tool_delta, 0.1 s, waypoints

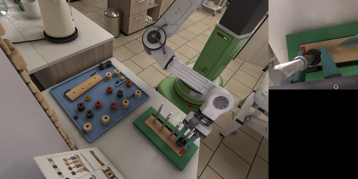R 262 579 222, -36 87 -35, -70 0 71, 32. Base. Camera 1366, 8 77 64, 99 -11 0

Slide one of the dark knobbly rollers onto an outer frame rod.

R494500510500501500506 B500500500
